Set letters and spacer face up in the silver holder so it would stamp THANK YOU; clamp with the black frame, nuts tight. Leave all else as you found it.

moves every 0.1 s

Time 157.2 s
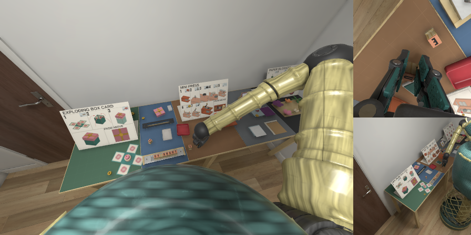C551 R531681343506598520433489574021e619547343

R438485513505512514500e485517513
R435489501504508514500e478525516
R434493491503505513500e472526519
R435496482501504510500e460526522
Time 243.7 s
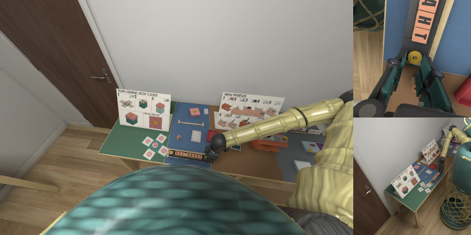C551 R550691320500600500515500599028e651568318

R500500509500446500500e478469521
R498500509500447500500e474469523
R496499508500452499500e473472523
R496499505500461499489e475476520
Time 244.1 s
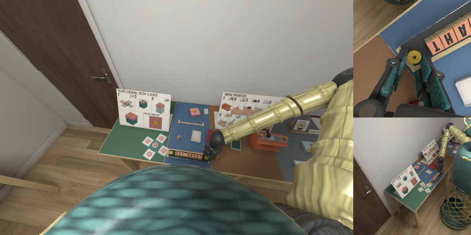C551 R550691323500600500443500582028e641555328

R499499501500490500500e494494504
R502499497500522500500
R504500493500542500500e525527480
R503500491500551500500e528530477
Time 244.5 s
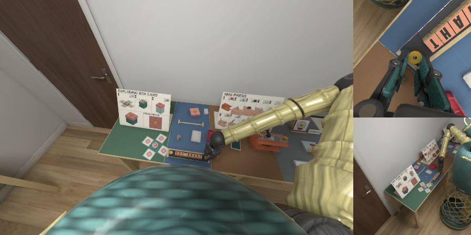C551 R550691322500600500475500597022e644558325

R501500491500554500494e525531477
R499500490499554500500e520531479
R497500491499553500500e516528483
R495500492500552501500
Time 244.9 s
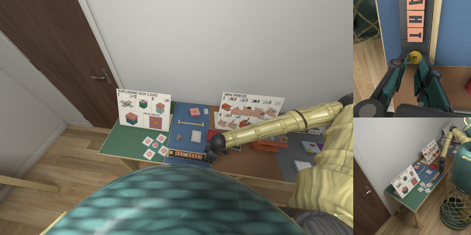C551 R550691318500600500553500585021e653571317

R494500493500548501500
R494500495500540500510e506520492
R497500498500513500506
R502500502500481501500
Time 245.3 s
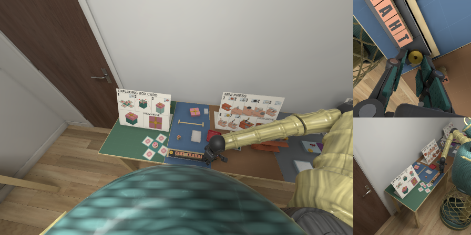C551 R548691317500600500580500561028e655578314

R504500505500460501500e497481505
R504500507500451500500
R503500508500448499500e487474516
R502499509500447499500e485472517
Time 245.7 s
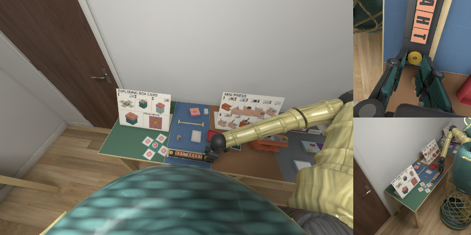C551 R550691319500600500518500598028e652568318

R500499508500447500500e481470519
R498499509500446500500e477469522
R497500508500451499500e475473522
R496499506500458499489e474474521
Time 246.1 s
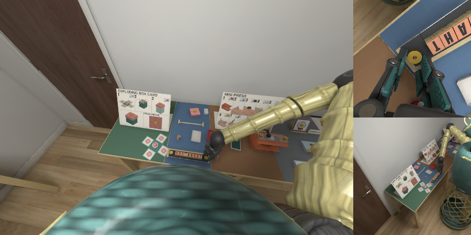C551 R550691323500600501445499584028e642556327

R498499502499484500500e489489508
R501499498499516500500
R503499494500539500500e525523481
R503500491500550500500e529531476
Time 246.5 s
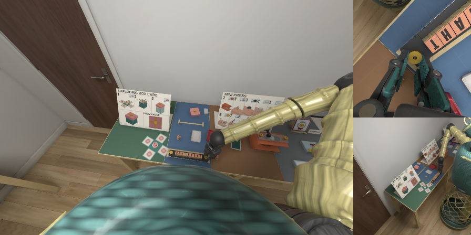C551 R550691322500600500471500596022e643558326

R501500490500554500494e526530477
R499500490500554500500e520531479
R497500491500553500500e517529482
R496500492500552500500e512527485
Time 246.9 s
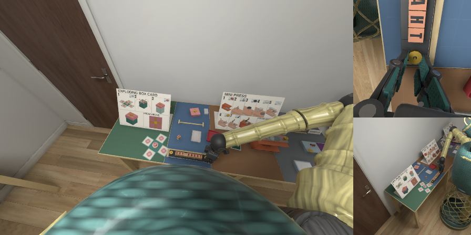C551 R550691318500600500550500587021e653571317

R495500493500548500500e509524488
R494500495500542501500
R495500496500529501500
R497500498500513501500
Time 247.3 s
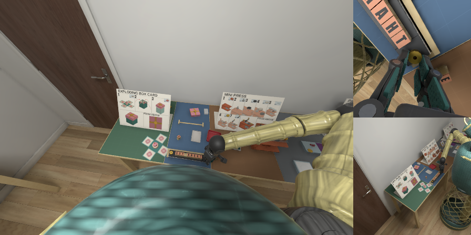C551 R548692316500600500586500551021e655580313

hold
hold
R502499501499483500510
R504499503499466500506e496486505
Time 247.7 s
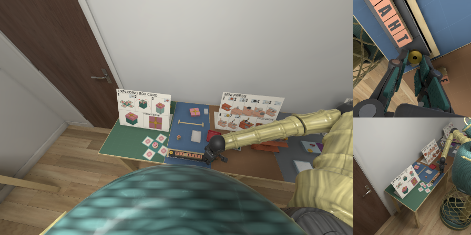C551 R549692317500600500578500563028e655579313

R504500505500456500500e496482507
R504500507500451500500
R503499508500448500500
R501499509500447500500e484473517
